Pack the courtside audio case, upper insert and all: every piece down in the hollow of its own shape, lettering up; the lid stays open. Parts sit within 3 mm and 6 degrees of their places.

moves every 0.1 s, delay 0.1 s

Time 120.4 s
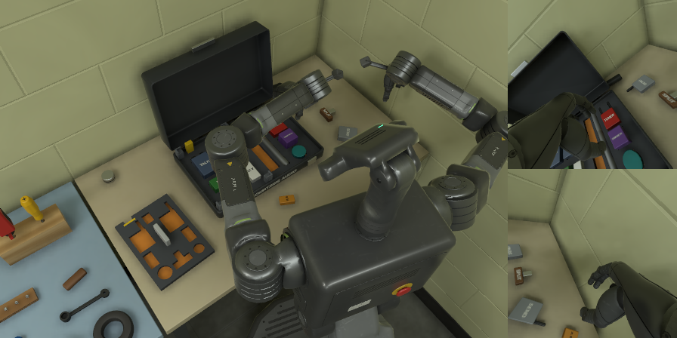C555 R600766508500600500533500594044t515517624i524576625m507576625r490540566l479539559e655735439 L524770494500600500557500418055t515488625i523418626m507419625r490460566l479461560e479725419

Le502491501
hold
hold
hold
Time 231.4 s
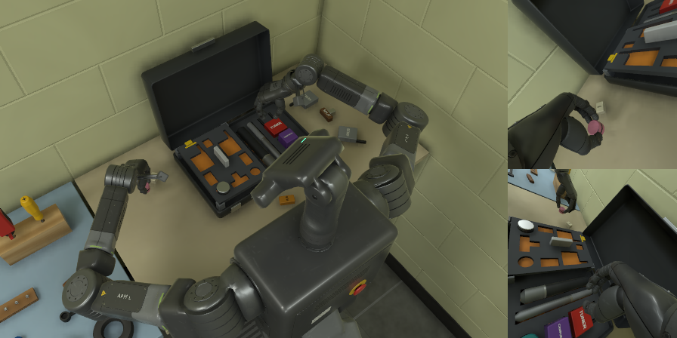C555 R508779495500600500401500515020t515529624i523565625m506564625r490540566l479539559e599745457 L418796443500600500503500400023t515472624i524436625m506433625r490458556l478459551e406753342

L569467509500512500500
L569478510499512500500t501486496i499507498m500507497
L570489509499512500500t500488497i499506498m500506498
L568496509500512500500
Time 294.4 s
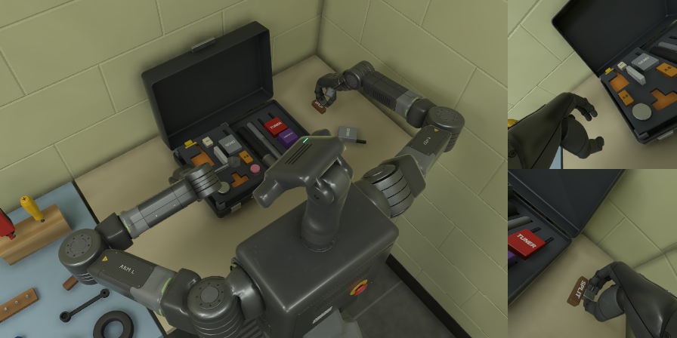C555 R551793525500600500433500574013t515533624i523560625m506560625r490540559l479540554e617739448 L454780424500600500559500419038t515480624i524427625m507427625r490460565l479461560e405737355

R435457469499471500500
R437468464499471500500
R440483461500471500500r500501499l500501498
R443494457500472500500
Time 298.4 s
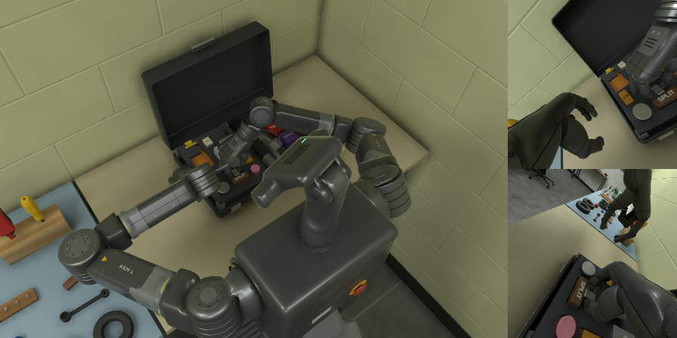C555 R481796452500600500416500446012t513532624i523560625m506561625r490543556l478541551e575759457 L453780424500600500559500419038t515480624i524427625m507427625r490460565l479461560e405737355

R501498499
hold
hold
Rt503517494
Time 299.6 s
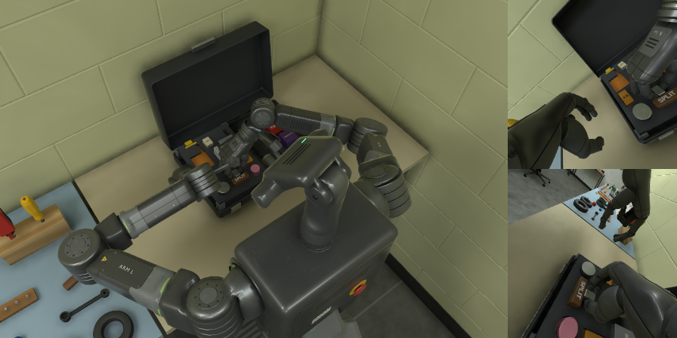C555 R482796451500600499414500448012t513533623i523560625m506561625r490543556l478541551e576760456 L453780424500600500559500419038t515480624i524427625m507427625r490460565l479461560e405737355

R500500498
hold
R500500499
R500499500
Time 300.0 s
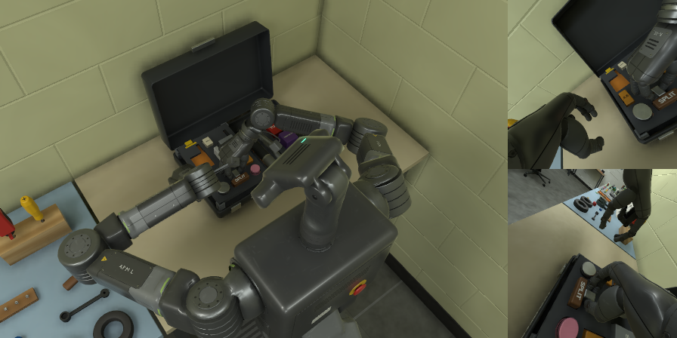C555 R482796451501600499414500448013t513532623i523560625m506561625r490543556l478541551e576760456 L453780424500600500559500419038t515480624i524427625m507427625r490460565l479461560e405737355

hold
hold
R501498500
R503499500
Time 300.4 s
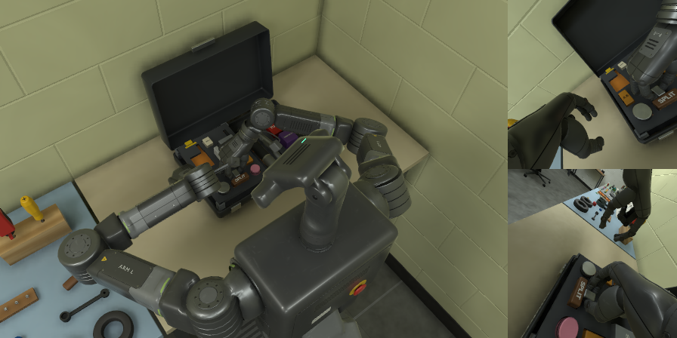C555 R482796452500600499414500448013t514532623i523560625m506561625r490543556l478541551e576760456 L453780424500600500559500419038t515480624i524427625m507427625r490460565l479461560e405737355

R504500500
R502500500500499500500
R500501501501498500500
R498501501501500500500
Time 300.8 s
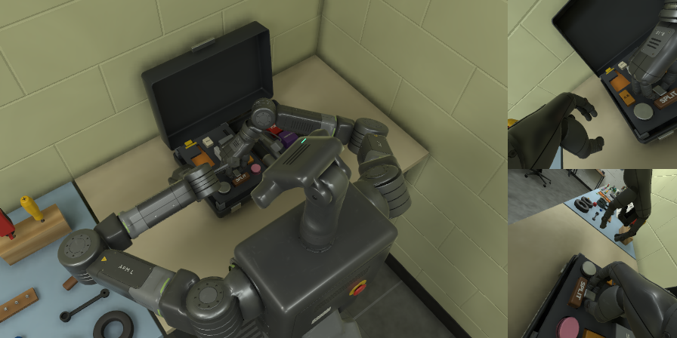C555 R482797452500600500415500447013t514533623i523560625m506561625r490543556l478541551e576760456 L453780424500600500559500419038t515480624i524427625m507427625r490460565l479461560e405737355

R498500500500503500500
R498500498500504500500t504517494
R498500496500503500500
R499500495500499500500
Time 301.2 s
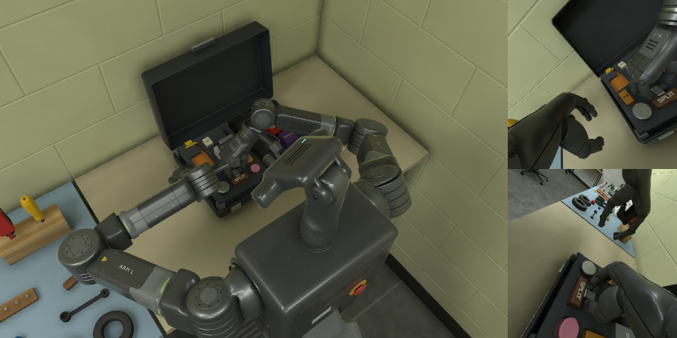C555 R481797452500600500413500451013t514532624i523559625m506561625r490543556l478541551e576760456 L453780424500600500559500419038t515480624i524427625m507427625r490460565l479461560e405737355

R500500495500496500500
R502500495500496500500
R503500496
R504500497500502500500
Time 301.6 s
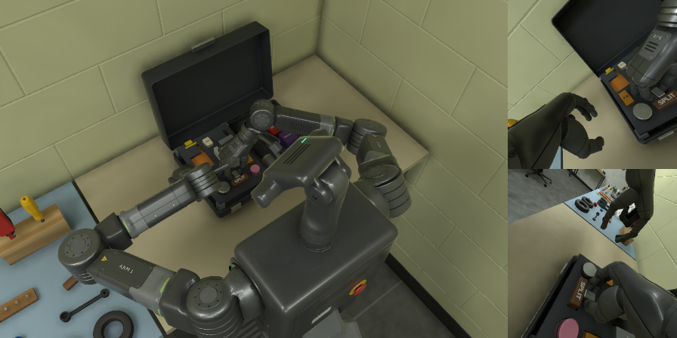C555 R481797451500600500415500447013t514532623i523559625m506560625r490543556l478541551e576760456 L453780424500600500559500419038t515480624i524427625m507427625r490460565l479461560e405737355

R505500498500505499500
R505500499
R504500500
R504500501500497500500
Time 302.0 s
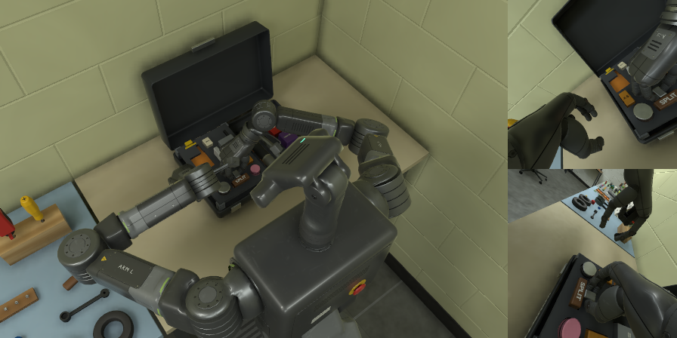C555 R482797451500600500413500451013t513532623i523559625m506561625r490543556l478541551e577760456 L453780424500600500559500419038t515480624i524427625m507427625r490460565l479461560e405737355

R502500502500495500500
R500501501
R499501500500501499500
R499500499
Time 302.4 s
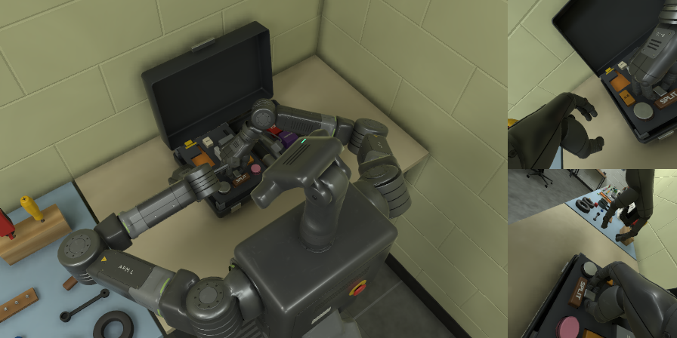C555 R482797451500600500415500448013t514532623i523559625m506561625r490543556l478541551e576760456 L453780424500600500559500419038t515480624i524427625m507427625r490460565l479461560e405737355

R499500498500502500500
hold
hold
hold
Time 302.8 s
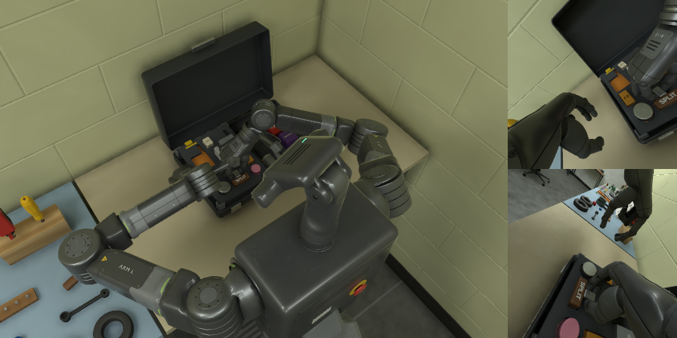C555 R482797451500600499414500449013t514532623i523559625m506561625r490543556l478541551e576760456 L453780424500600500559500419038t515480624i524427625m507427625r490460565l479461560e405737355

R501501499t503513497i499494498m500493498
Rt501504499i500498499m500498499
Rt500499500i500501500m500501500
R501500499t500499500i500501500m500502500
Rt500498500i500502500m500502500
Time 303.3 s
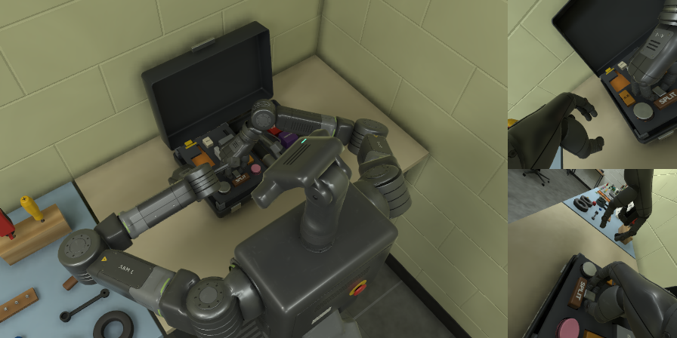C555 R482797451500600500414500449015t513531624i523560625m506562625r490543556l478541551e576760456 L453780424500600500559500419038t515480624i524427625m507427625r490460565l479461560e405737355

R500498499t500498500i500503500m500502500
R500493499t500497500i500503500m500502500
R500487499i500503500m500502500
R501486499t501499500i500503500m500502500r500498503l500499503
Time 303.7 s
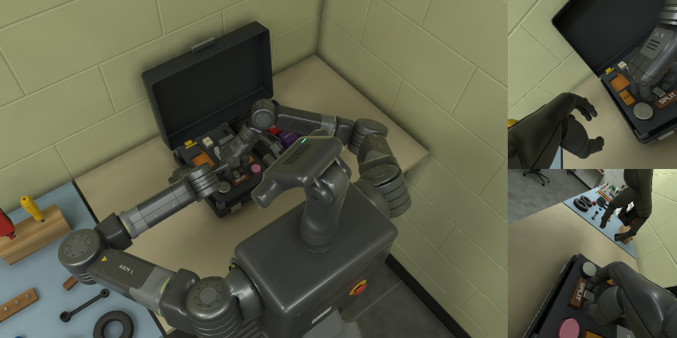C555 R482796451501600499414500449020t513528624i523563625m506564625r490543556l478541551e576760456 L453780424500600500559500419038t515480624i524427625m507427625r490460565l479461560e405737355

R500489499r500497504
Rr500498507l501498506
R500497499l500499504
Ri501501500r500500504l500500502
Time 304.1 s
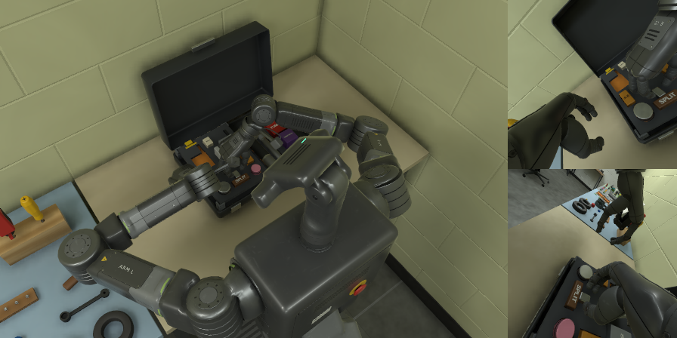C555 R482792451500600499414500449023t514528624i523566625m506566625r490540562l478539556e576759457 L453780424500600500559500419038t515480624i524427625m507427625r490460565l479461560e405737355

Rl500500502
Rr500500502l501499502
R504499494501498500500t501503501i500496501m500496501l501499503
R510499486501493500500
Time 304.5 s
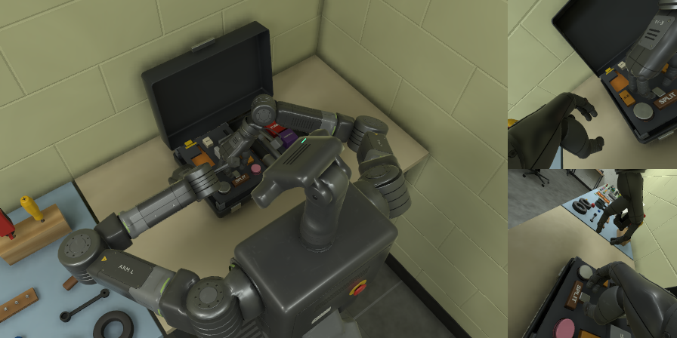C555 R483792451500600500414500448022t514528624i524566625m506565625r490540566l479539559e576759457 L453780424500600500559500419038t515480624i524427625m507427625r490460565l479461560e405737355

R511500484501492500500t501504501i500495500m500495500
R507500490t500505500i500495499m500495499
Rt500501499i500498499m500499499
R500500499t500506498i499496499m500497499r500500499l500501499
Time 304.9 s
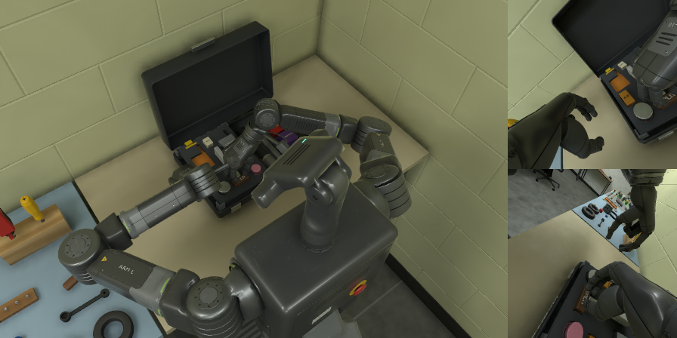C555 R486792447500600501418501442011t515533624i524560625m506559625r490540566l479539560e579759457 L453780424500600500559500419038t515480624i524427625m507427625r490460565l479461560e405737355

R499501499t500502500i500499500m500499500r500500501l500501500
R500503499t500504500i500499500m500498500r500500499
Rt501509497i499496499m500496498r500500498l501500498
R501502499t500500501i500500501m500500501r501500500l501500500
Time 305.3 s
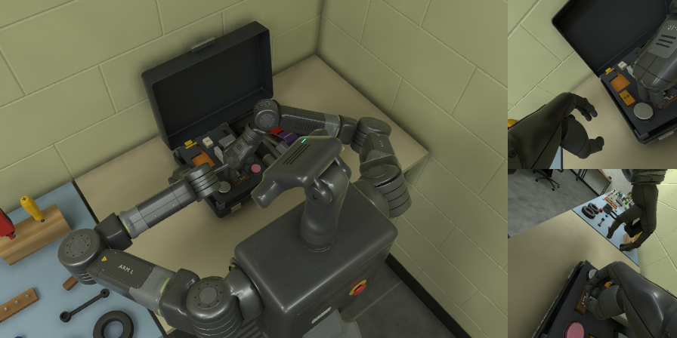C555 R485794447500600501418501442004t515538623i523557625m506557624r490540565l479539559e579759456 L453780424500600500559500419038t515480624i524427625m507427625r490460565l479461560e405737355

R500502499t500502500i500499500m500499500r500500501
R500503499t499495502i501502501m500502501l500500501
R500503499
R501504499t500496501
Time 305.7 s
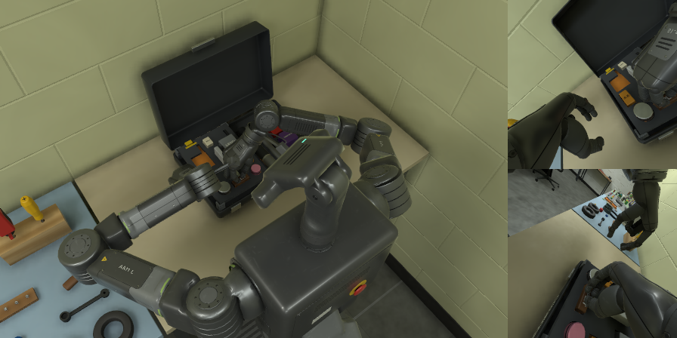C555 R485794447500600501418500442004t515538624i524557625m506558625r490540566l479539559e578760456 L453780424500600500559500419038t515480624i524427625m507427625r490460565l479461560e405737355

hold
Rt500495501i500503501
hold
R501503500t500494501i500504501
hold
Ri501504501
R501503499500500500500t499495501
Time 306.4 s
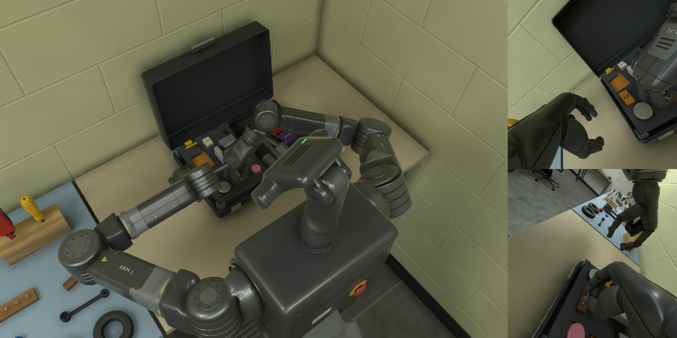C555 R485794447500600501418500442007t515535624i523558625m506558625r490540566l479539560e578760456 L453780424500600500559500419038t515480624i524427625m507427625r490460565l479461560e405737355

hold
Ri501503501
hold
Rt500497501
Re497513493
Rt500498501e494524486
Re491529482
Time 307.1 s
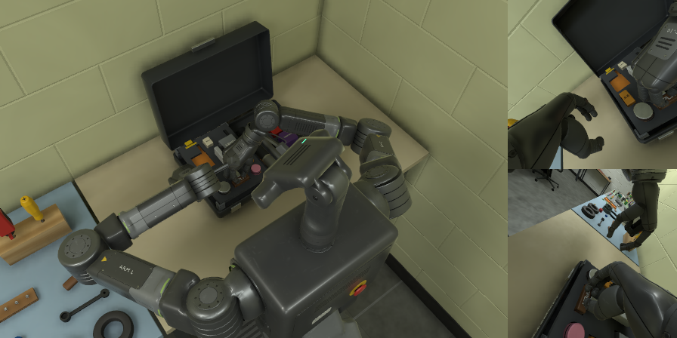C555 R485794447500600501418500442009t515534624i524559626m506558625r490540566l479539560e578761455 L453780424500600500559500419038t515480624i524427625m507427625r490460565l479461560e405737355

Re489527481
Rt499498501e487527479
Ri500501500e486526478
Rt500499501e489520483
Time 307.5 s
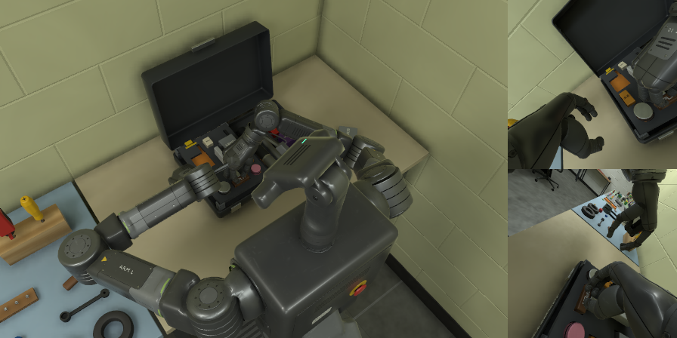C555 R485794447500600500418500442009t515535625i524560626m506558625r490540566l479539560e572774446 L453780424500600500559500419038t515480624i524427625m507427625r490460565l479461560e405737355

hold
Rt500499500i500499500
Ri500498500
hold
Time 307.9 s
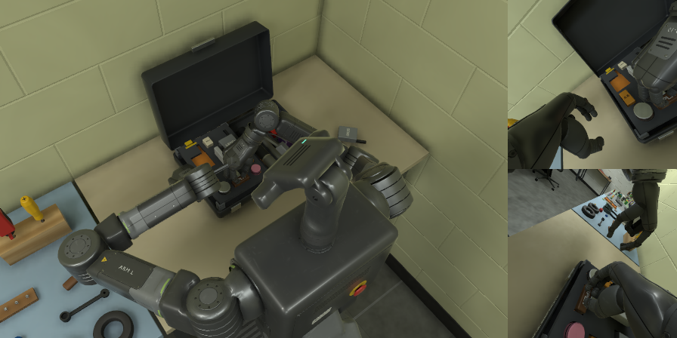C555 R485794447500600501418500442009t515534625i524559626m506558625r490540566l479539560e571776444 L453780424500600500559500419038t515480624i524427625m507427625r490460565l479461560e405737355

hold
R501500500t500496500i499502499m500504500
R503495501499501500500t500489499i500509499m500509500
R508489504499505500500t501481499i499516499m500514500
R516484508500511500500t500482499i500517500m500516500
R531488517500521500500t500484500i500517500m500517500
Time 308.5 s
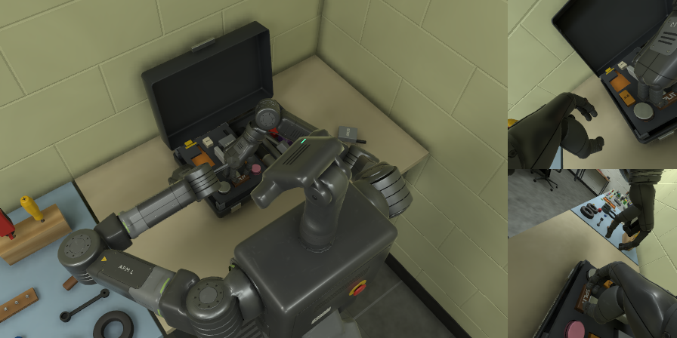C555 R487791448500600500416500446034t515521624i523571625m506570625r490540566l479539560e574776445 L453780424500600500559500419038t515480624i524427625m507427625r490460565l479461560e405737355

R544493525500531500500t500486500i500516500m500517500
R554498531500538500500t500489500i500513500m500514500e561499481
R558499533500541500500t500493500m500508500e560497476
R559500534500542500500e557493474
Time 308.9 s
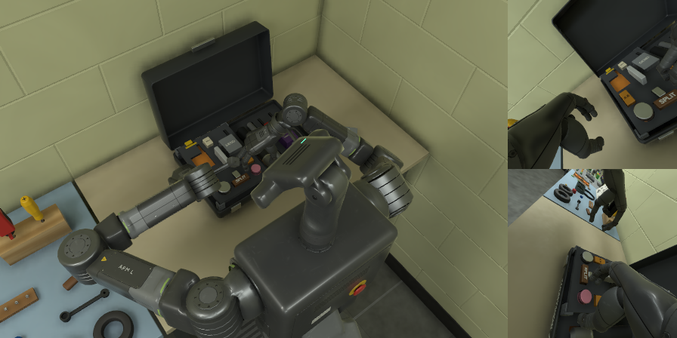C555 R505789459500600500401500489071t515504624i524590625m506590625r490540566l479539560e597775438 L453779424500600500559500419038t515480624i524427625m507427625r490460565l479461560e405737355

R559499534500543499500e551491473
R558499533500542499500e542492472
R558499533501542499500e532496472
R558500534501542499500e523500474
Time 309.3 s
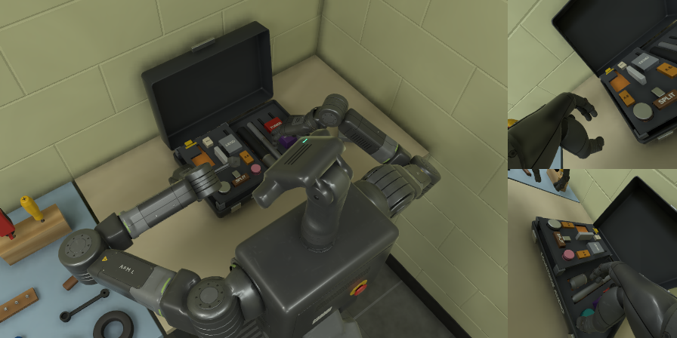C555 R530789473500600499412500548074t515502624i524591625m506591625r490540566l479539560e615772427 L454780424500600500559500419038t515480624i524427625m507427625r490460565l479461560e405737355

R557500534500542499500e514503478
R558502535500543499500e507506481
R558506534500542499500
R558516534500542499500
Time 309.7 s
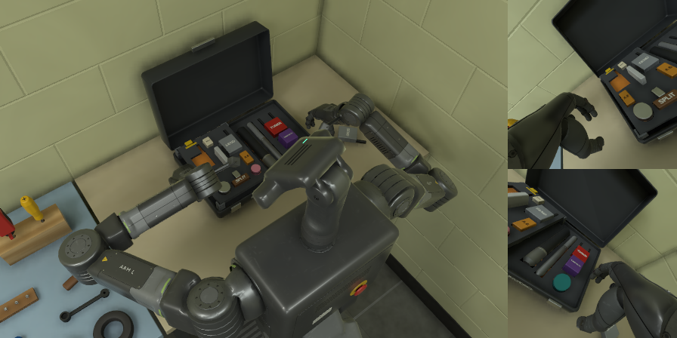C555 R554789488499600500455500589074t515502624i524591625m506591625r490540566l479539560e619774419 L454779424500600500559500419038t515480624i524427625m507427625r490460565l479461560e405737355

R555526532500541499500
R549535527499536499500
R537537521499528499500
R523532513500518499500
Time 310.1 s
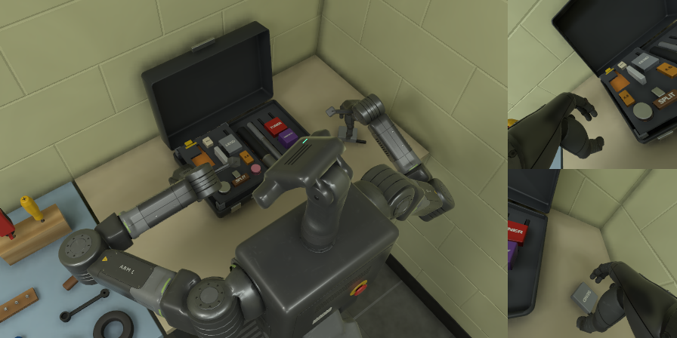C555 R576800501499600500506501600074t515502624i524591625m506591625r490540566l479539560e616779415 L454780424500600500559500419038t515480624i524427625m507427625r490460565l479461560e405737355

R509523506500509499500
R501513501
hold
R499500499
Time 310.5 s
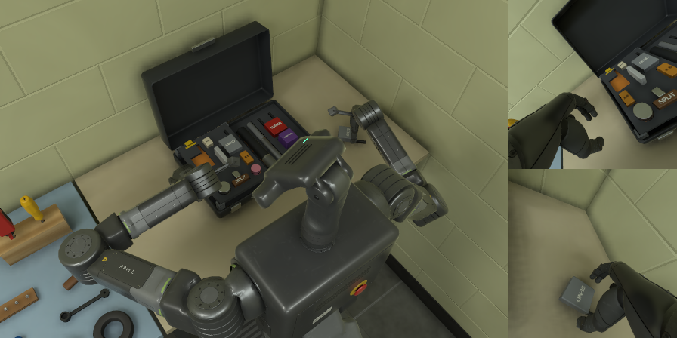C555 R580808503500600499519501598074t515502624i524591625m506591625r490540566l479539560e614781413 L454780424500600500559500419038t515480624i524427625m507427625r490460565l479461560e405737355

hold
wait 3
R498499499
hold
hold
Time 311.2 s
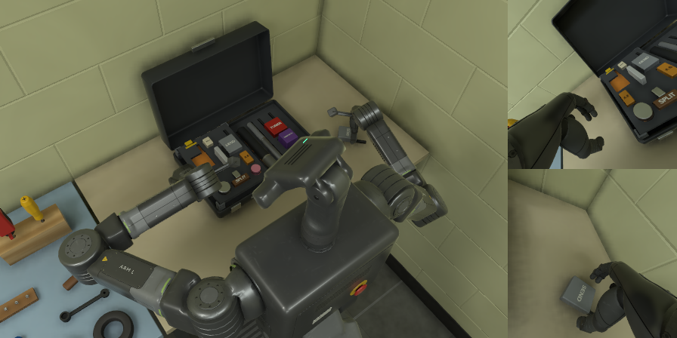C555 R580809503500600499519501598074t515502624i524591625m506591625r490540566l479539560e614781413 L454780424500600500559500419038t515480624i524427625m507427625r490460565l479461560e405737355

hold
R498502499t500507500i500493500m500495500
R498505499501500500500
R498506498t500506500i500493500m500495500
R499505498t500505500i500494500m500495500
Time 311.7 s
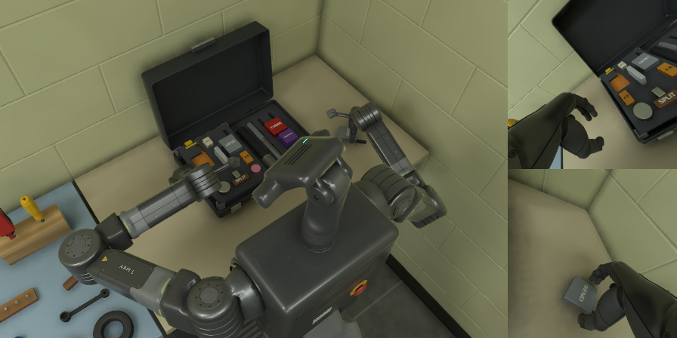C555 R579811503500600500519500598062t515508624i524585625m506586625r490540566l479539560e613782412 L454780424500600500559500419038t515480624i524427625m507427625r490460565l479461560e405737355

Rt500505500i500494500m500495500
Rt500505500i500495500m500495500
Rt500504500i500495500m500495500
Rt500504500i500495500m500495500
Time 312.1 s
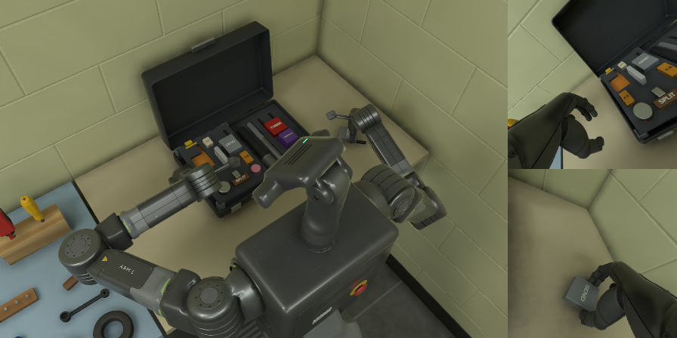C555 R579811503500600500519500598051t515513624i524578625m506580625r490540566l479539560e613782412 L454780424500600500559500419038t515480624i524427625m507427625r490460565l479461560e405737355

Rt500499500i500501500m500495500
Rm500495500
Rt501508500i500497500m500498500r500500499
Rt501517498i499492499m500496498r500500497l500500497
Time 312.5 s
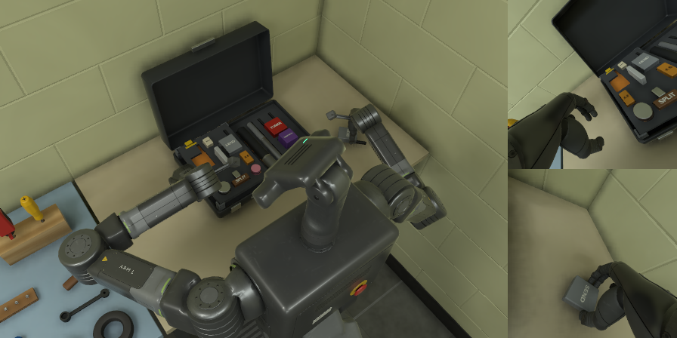C555 R579811503500600500519500598050t515512624i524578625m506577626r490540566l479539560e613782412 L454780424500600500559500419038t515480624i524427625m507427625r490460565l479461560e405737355

Rt501523497i499489499m500492498
Rr500500497l501500497
Rt501521496i499489498m500489497r500500497l501501498
R499495499l501501498
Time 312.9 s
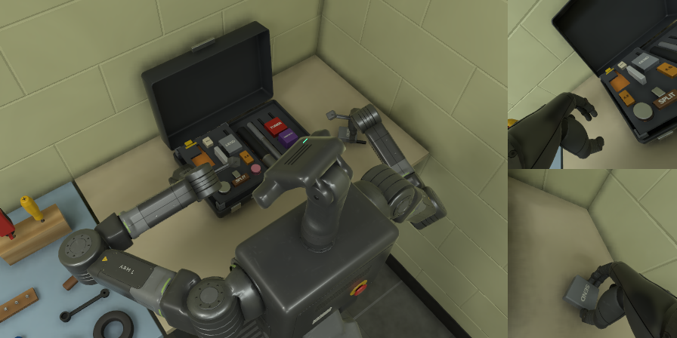C555 R579811503500600500519500598047t515515624i524577625m506577625r490540562l479540556e613782412 L454780424500600500559500419038t515480624i524427625m507427625r490460565l479461560e405737355

R497487499500499500500r500500497l500500498
R489474497500494500500l500500498
R476461493500487500500r500501497l500500498
R459451489500478500500
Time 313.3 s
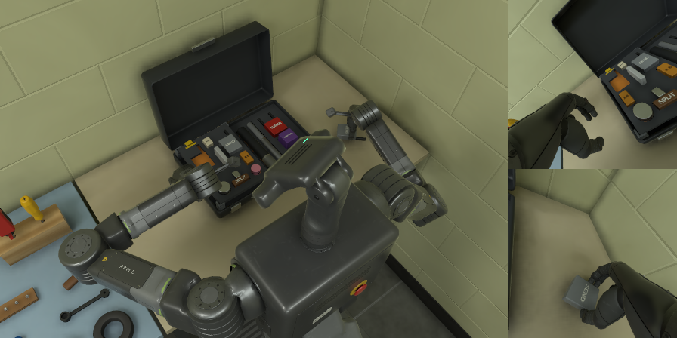C555 R575802502500600500510500599046t515515624i523577625m506577625r490540559l479540553e614780415 L454780424500600500559500419038t515480624i524427625m507427625r490460565l479461560e405737355

R443446485500470500500i499490499r500501498l500501498
R434449482500465500500
R431455481500463500500
R430466480500462501500i499489498r500501499l500501499
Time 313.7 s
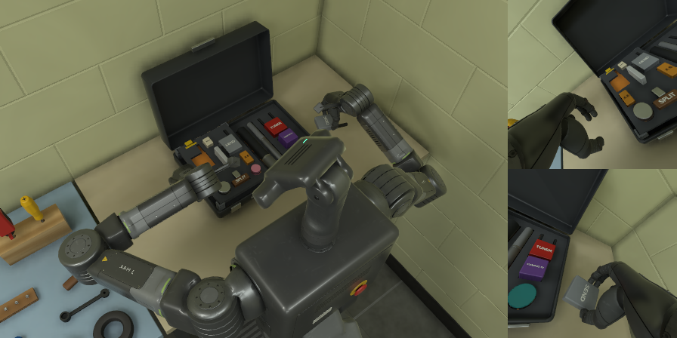C555 R550782495501600501464500593046t515515624i523577625m507577625r490541557l478541551e612772429 L453780424500600500559500419038t515480624i524427625m507427625r490460565l479461560e405737355

R430479480499462501500
R429491480499462501500
R429496481500462501500r499501499
R428498480500462501500
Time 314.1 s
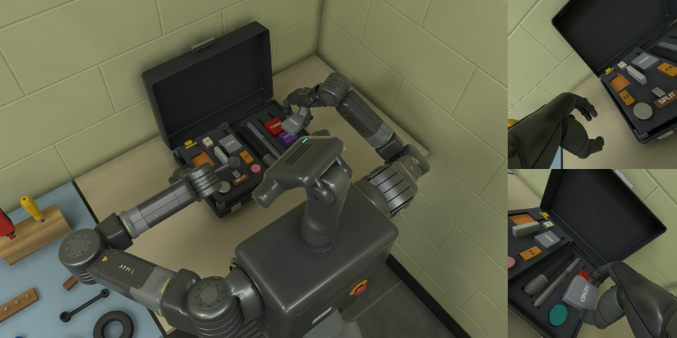C555 R522777487501600500421500562046t515515624i524577625m507577625r490542556l478542551e599770442 L454780424500600500559500419038t515480624i524427625m507427625r490460565l479461560e405737355

R429498480500463501500
R428499479500462501500
R428499480500462501500
R429498480500462501500e433493513
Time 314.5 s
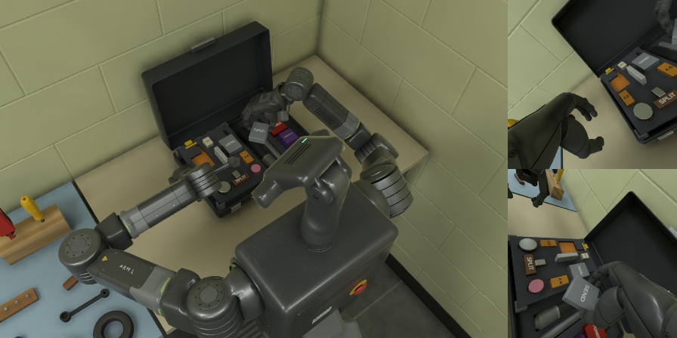C555 R493777479501600500401501513046t515515624i524577625m507577625r490543555l478542551e577768451 L453780424500600500559500419038t515480624i524427625m507427625r490460565l479461560e405737355

R428498479500462501500
R430502479500463501500
R433508481500465501500
R444517483500470501500
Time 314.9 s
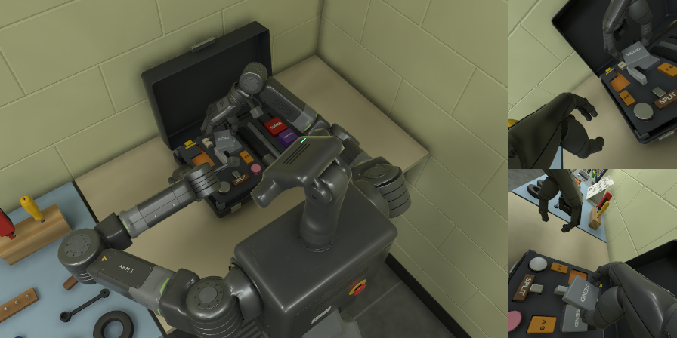C555 R465779472501600500408500461046t515515624i524577625m507577625r490543555l478542551e549762453 L453780424500600500559500419038t515480624i524427625m507427625r490460565l479461560e405737355

R460525487500479501500
R478528493500488501500
R491524497500494501500
R499516499
